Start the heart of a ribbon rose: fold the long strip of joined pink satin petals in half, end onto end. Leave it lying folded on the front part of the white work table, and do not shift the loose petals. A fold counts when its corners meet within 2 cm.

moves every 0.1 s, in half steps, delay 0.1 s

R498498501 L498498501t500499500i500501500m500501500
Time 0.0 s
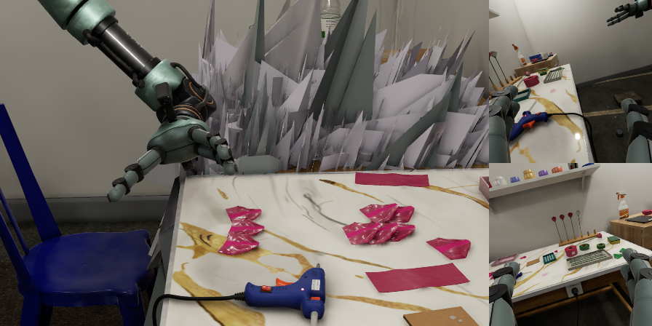C520 R405556371599507487486518403126t500425646i512574647m488574647e294536436 L477591489497507400405530505126t500575645i512426647m488426647e424530559

L497500503500494500500t500491500i500509500m500509500
L497504505498486501500t500488500i500512500m500512500
L494508508498476501500t500489500i500511500m500511500
L493510511498468501500t500492500i500511500m500511500
L492510512497464503500t500494500i500511500m500511500
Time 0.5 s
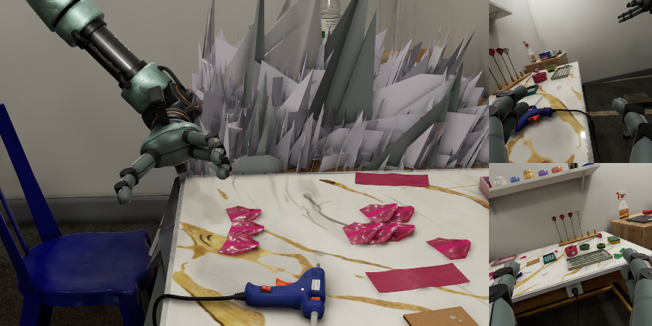C520 R405556371599507487485518403126t500425646i512574647m488574647e294536436 L477593490510507401405529492106t500562646i512439647m488439647e420531562

L493508511497464503500t500494500i500511500m500511500
L492508509498462504500t500494500i500511500m500511500
L493508511501462504500t500493500i500511500m500511500
L492508509501464504500t500492500i500504500m500504500
L492506509501464504500t500492500i500505500m500505500
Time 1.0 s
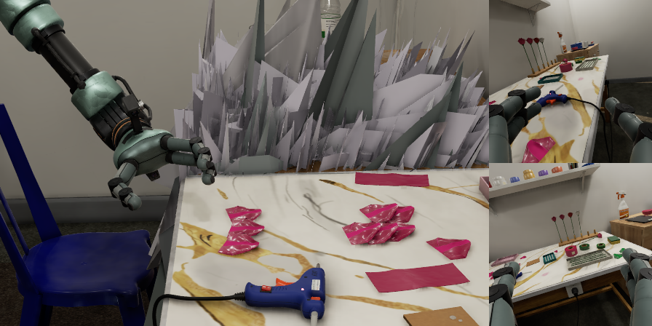C520 R405556370599507487485518403126t500425646i512574647m488574647e295536436 L476595493542507410412526461079t500552646i512456647m488456647e405533569

L493504511502464506500t500491500i500503500m500503500
L493504511502464509500t500500499i500504500m500504500
L495504509502464509500t500491499i500511499m500511499
L494502508502464509500t500497500i500500499m500500499
L494502508503464510500t500490499i500504499m500504499
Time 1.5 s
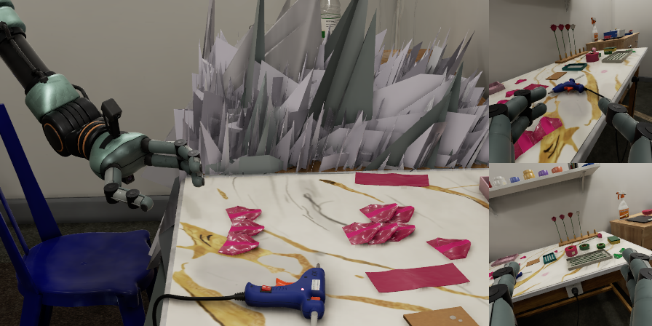C520 R405556371599507487485518403126t500425646i512574647m488574647e295536436 L476597496568512428427521435061t500542645i512464646m488464646e392533571

L495502509503466513500t500501500i500495500m500495500
L494504512503466516500
L496504511503466516500
L494504512503468516500
L494504512501468517500
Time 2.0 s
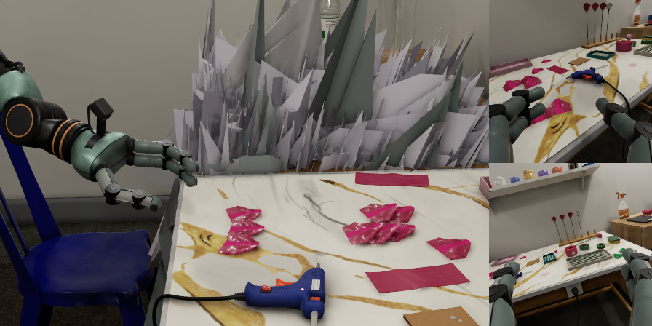C520 R405556370599507487485518403126t500425646i512574647m488574647e295536436 L475599499585524453449515416065t500542645i512460646m488460646e381534568

L496504511502468519500
L497502513502468519500
L497502513504468520500
L497502513505470522500
L498498510505472525500
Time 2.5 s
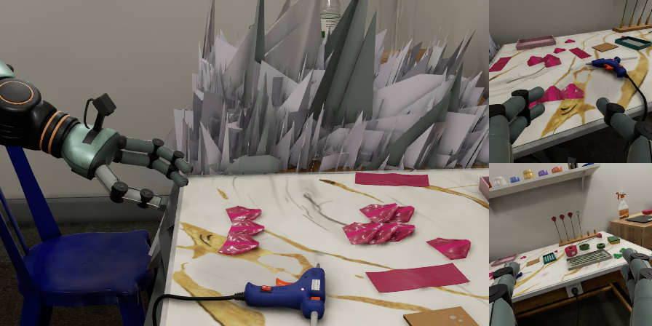C520 R405556370599507487485518403126t500425646i512574647m488574647e295536436 L474600502589540479472510404065t500542645i512459646m488459646e374534562

L499496508506474526500
L500496510504476527500
L500496510506478529500
L501494507506482526500
L499494506504486520500
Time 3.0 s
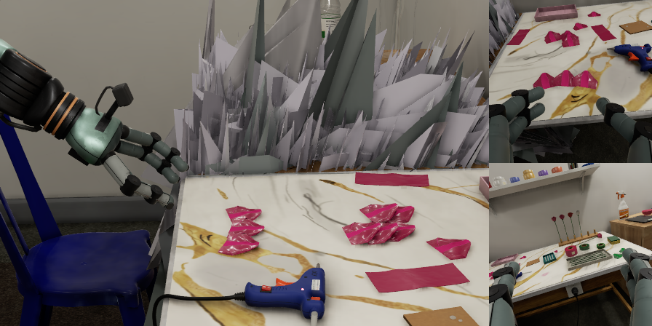C520 R405556370599507487485518403126t500425646i512574647m488574647e295536436 L474600504579562500491511401065t500542645i512459646m488459646e375535557

L499496506503492513500
L498498504501496507500
hold
hold
hold
hold
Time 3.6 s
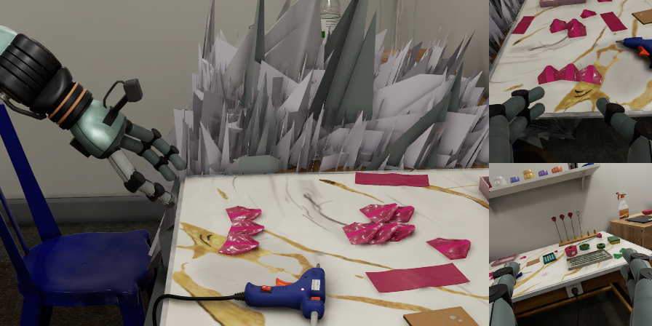C520 R405556370599507487485518403126t500425646i512574647m488574647e295536436 L474600505573568505496512401065t500542645i512459646m488459646e377536556

hold
L500496503
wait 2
L501500502
L515502506
L532504508
L550512511
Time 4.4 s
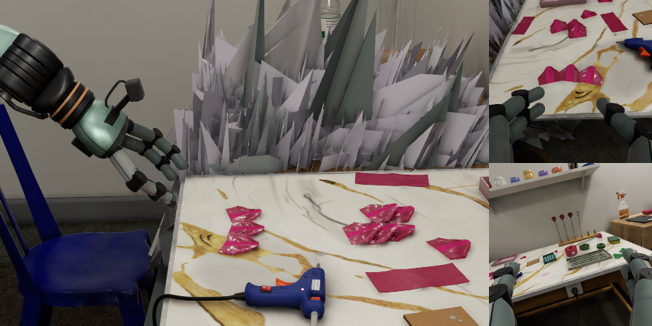C520 R405556370599507487485518403126t500425646i512574647m488574647e295536436 L475600506573568505496512401065t500542645i512459646m488459646e378536556

L561520515
L568528517
L567534515499498498500
L555532514
L540528511500500500500
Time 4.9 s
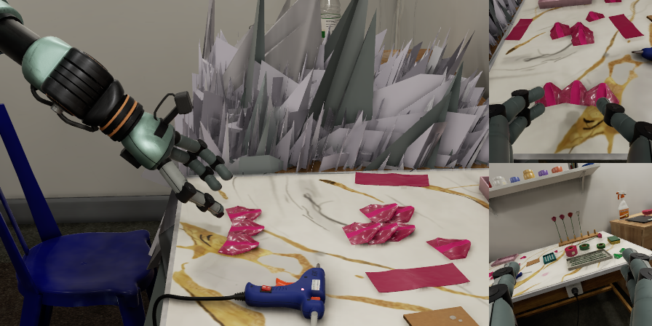C520 R405556370599507487485518403126t500425646i512574647m488574647e295536436 L491606509573568505496512401065t500542645i512459646m488459646e394537556

L521524506
L504522502
L497518500
L497516500
hold
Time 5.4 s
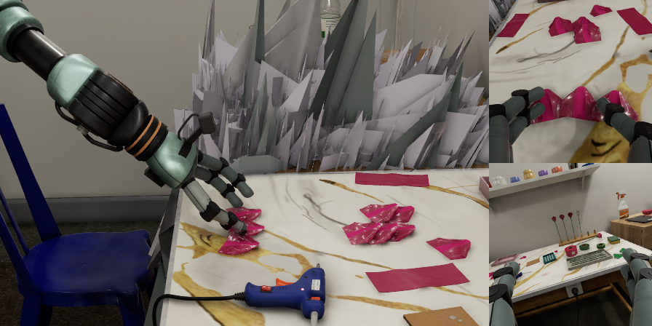C520 R405556370599507487485518403126t500425646i512574647m488574647e294536436 L497613510573568505496512401065t500542645i512459646m488459646e400538553

L498502501
R498498501
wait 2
L500502503
L500506503
L498506501
hold
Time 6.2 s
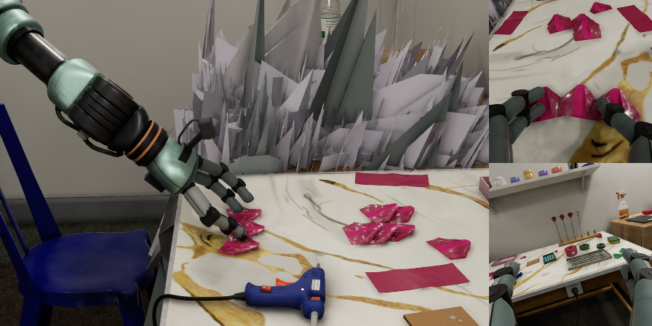C520 R405556370599507487485518403126t500425646i512574647m488574647e294535436 L497614510574568505496511401065t500542645i512459646m488459646e400538553

L500506503t500501500
hold
Lt500500501i500501500m500501500
L498504504t500496500i500504500m500504500
L498502504506500501500t500492500i500506500m500506500
Lt500489499i500508500m500508500
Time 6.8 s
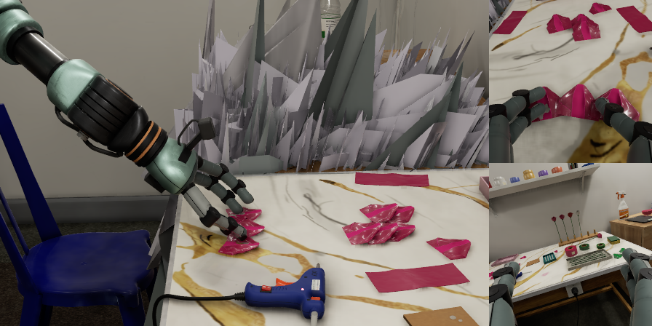C520 R405556370599507487485518403126t500425646i512574647m488574647e295536436 L497614510574567504496511401061t500540645i512461646m488461646e400538553

L498502504506498501500t500489499i500507500m500507500
L498502504506498501500t500490499i500508499m500508499
L498500501506500501500t500492499i500507499m500508499
Li500506499
L498500501504500499500t500497500i500504500m500504500
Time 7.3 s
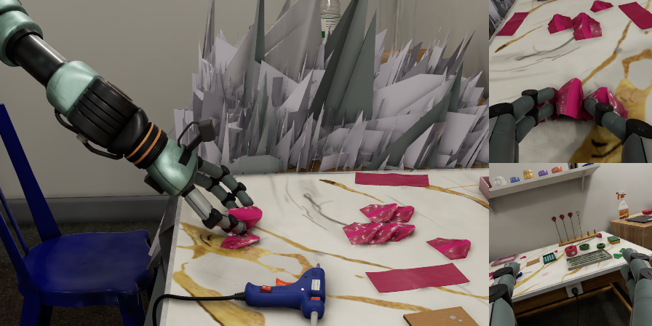C520 R405556370599507487485518403126t500425646i512574647m488574647e294536436 L497615510573567508496515401036t500525644i512472646m488472646e400538551

L498500501504500499500
L498500501503500500500
L500500503506500501500i500502500m500502500
L500500503506500501500t500498500i500503500m500503500
L498500501506500501500t500494499i500505499m500505499
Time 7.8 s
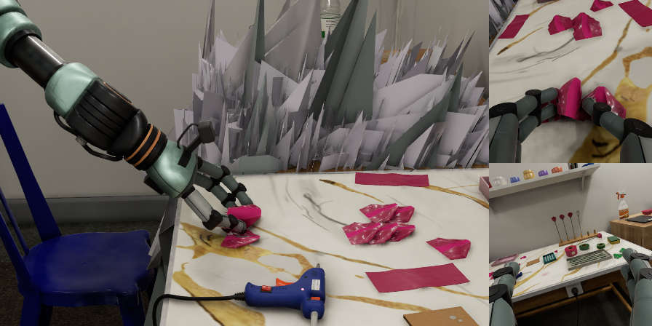C520 R405556370599507487485518403126t500425646i512574647m488574647e294536436 L497614510574567510496519402030t500523644i512476646m488476646e400538550

L500500500506500501500t500494499i500505499m500505499
L500500500t500495499i500504499m500505499
Lt500499501i500501501m500502501
Lt500503501i500499501m500499501
Lt500502501i500499501m500499501
Lt500501501
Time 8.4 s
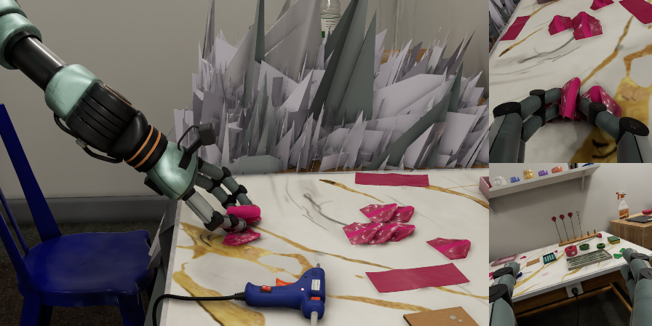C520 R405556370599507487485518403126t500425646i512574647m488574647e294536436 L497615510574567512496522402021t500518644i512480646m488480646e401538548

Lt500501501
L498500501503500500500t500502501
L498500501506500501500i500501501m500501501
L498500501504500499500t500499500i500501500m500501500
Lt500496499i500504499m500504499
Lt500493498i500506498m500506498
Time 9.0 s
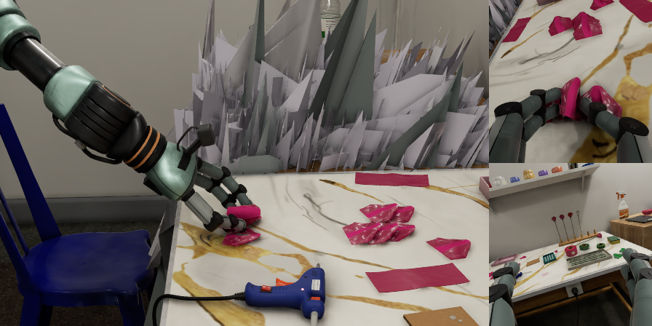C520 R405556370599507487485518403126t500425646i512574647m488574647e294536436 L497614510574566514496524403020t500518644i512481646m488481646e401538548

L500500503
Lt500498500i500502500m500502500
Lt500501501
Lt500501501m500501500
Lt500499500i500501500m500502500
Lt500498500i500502500m500503500
Lt500498500
Lt500497499i500503499m500504499
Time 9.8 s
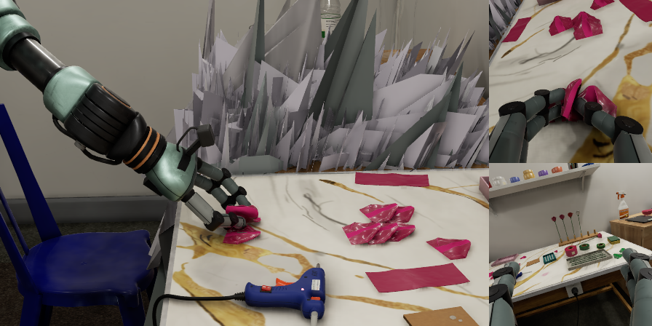C520 R405556370599507487485518403126t500425646i512574647m488574647e294536436 L497615510574566514496524403009t500512643i512486645m488485646e401538547

Lt500496499i500503499m500505499
Lt500496499i500503499m500505499
Li500503500m500505499
Lt500498500m500505499
Lt500498500i500502500
Lt500497500i500502500m500505499
L500496500501500502500t500497499i500503499
L500490500504502502500m500505499
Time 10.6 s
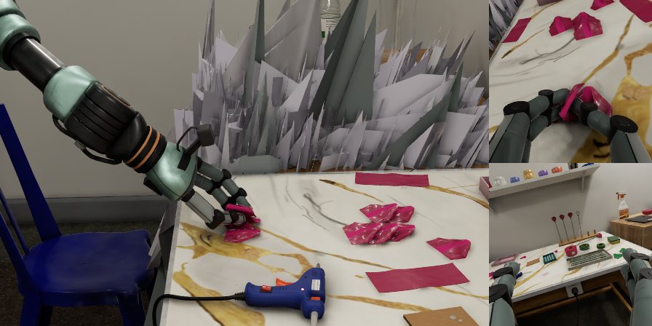C520 R405556370599507487485518403126t500425646i512574647m488574647e294536436 L497614510574566514496525403000t500507643i512490645m488489645e401538547

L501478502511508501500t500500501i500501500m500502500
L502468506523514502500t500503502i500499501m500499501
L502462506531516503500
L505460506534518503500t500501501
L505464506535518505500
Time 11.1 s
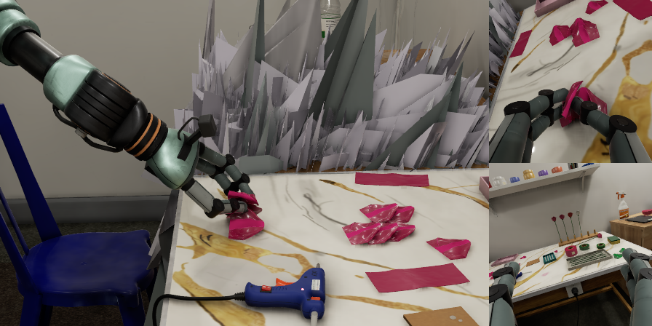C520 R405556370599507487485518403126t500425646i512574647m488574647e294536436 L498608510574565518487539409001t500508644i512490646m488490646e400538548

L506470508535518505500t500501500
L508476506533516506500
L506482508533516506500
L505488506535516508500i500500501m500499501
L504494505535516508500
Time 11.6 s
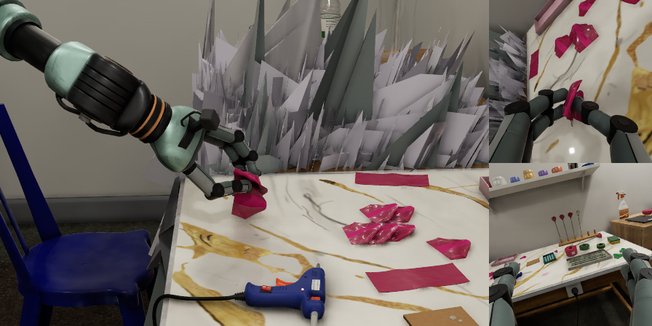C520 R405556370599507487485518403126t500425646i512574647m488574647e294536436 L499601512574562526471564429002t500510645i512490646m488490646e401538547

L503494503528514506500
L500498503
hold
hold
L500500500514506504500
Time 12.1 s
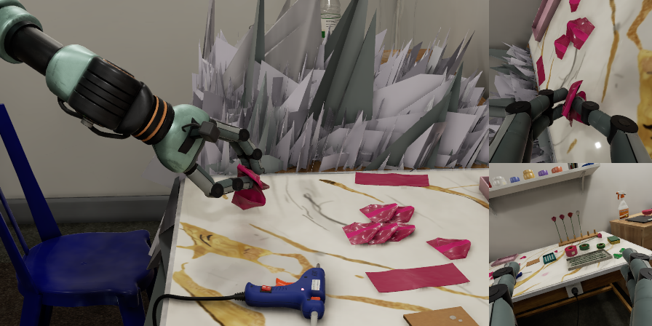C520 R405556370599507487485518403126t500425646i512574647m488574647e294536436 L500601513574560531462575445003t500510645i512489647m488489647e401538545

L500500500529514507500
L502502499535518508500t500500501
L502506499535516508500
L500508497534514511500
L498510494534516511500m500501500
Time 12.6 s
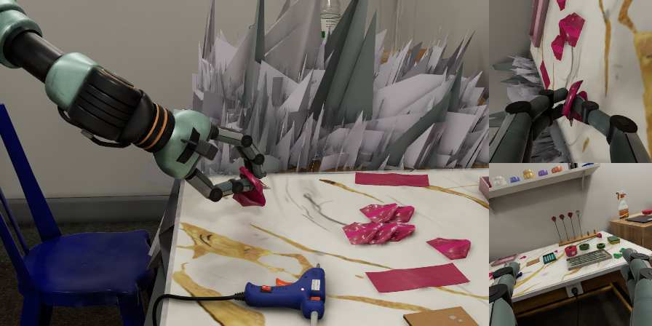C520 R405556370599507487485518403126t500425646i512574647m488574647e294536436 L501601512575556536453583468003t500510645i512489647m488489647e403538541

L497514490532516510500
L497516487526514510500
L496518485515510509500t500499500
L493518482502508506500i500501500
L493516482491508505500
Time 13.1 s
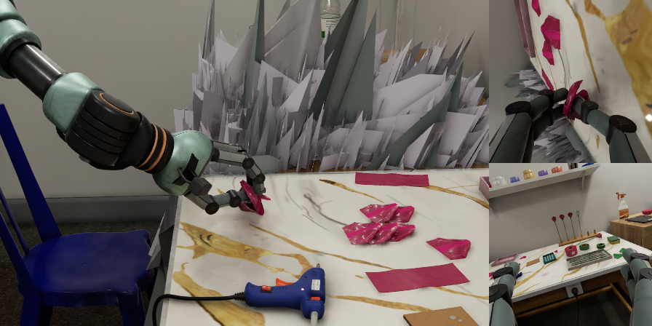C520 R405556370599507487485518403126t500425646i512574647m488574647e294536436 L500606509574553540443582496003t500510646i512489647m488490647e405538534

L493516482481506505500m500501500
L494514487477504503500
L493512488474504503500
L494510489476504502500i500501500
L496506493478502502500t500499500
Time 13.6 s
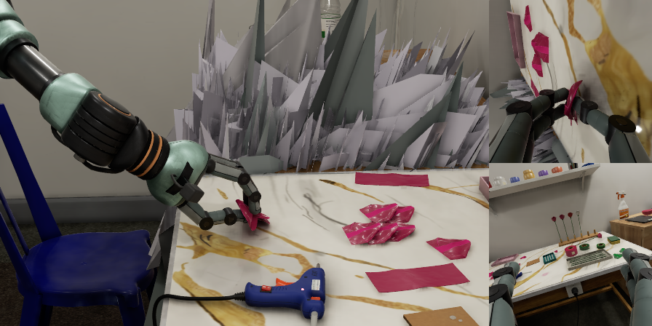C520 R405556370599507487485518403126t500425646i512574647m488574647e294536436 L499610505574561528440579487002t500509646i512490647m488490647e403538536

L497502497486502501500
L500500500490502500500m500501500
L500500500494500499500
hold
Li500501500
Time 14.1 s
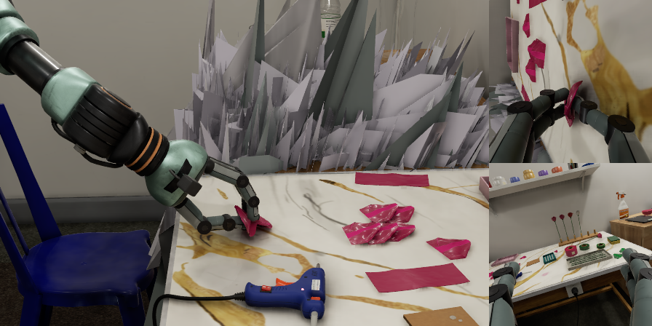C520 R405556370599507487485518403126t500425646i512574647m488574647e294536436 L498611503574565519439576478001t500509646i512491647m488491647e402538540

hold
hold
Lt500501500i500499500m500499500
Lt500504500i500497500m500497500
Lt500506500i500495500m500495500
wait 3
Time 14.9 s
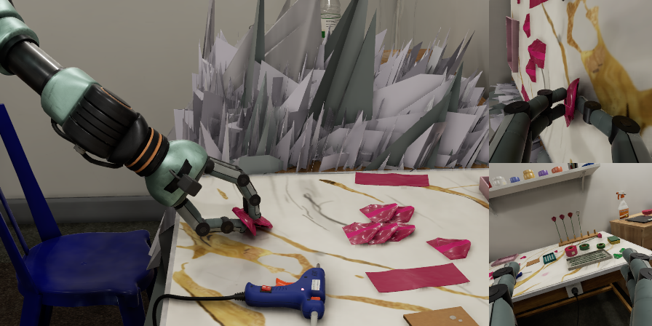C520 R405556370599507487485518403126t500425646i512574647m488574647e294536436 L498611503574565519439576478010t500515646i512487647m488487647e402538540

hold
Lt500503500i500497500m500497500
L498496501
L497494503i500497500m500497500
L494494502t500504500i500496500m500496500
L488494502
L480490501t500506500i500494500m500494500
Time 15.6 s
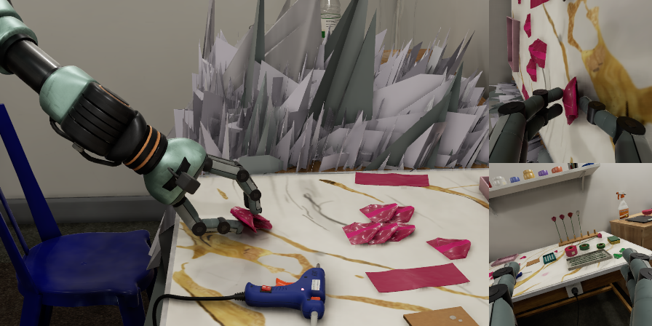C520 R405556370599507487485518403126t500425646i512574647m488574647e294536436 L498611503574565519439576478020t500519646i512482647m488482647e402539540

L471484503497498500500t500503500i500497500m500497500
L465476508487490497500t500506500i500494500m500494500
L459468510478482495500t500503500i500497500m500497500
L456462515474476493500t500506500i500493500m500493500
L455456518472474492500t500502500i500497500m500497500
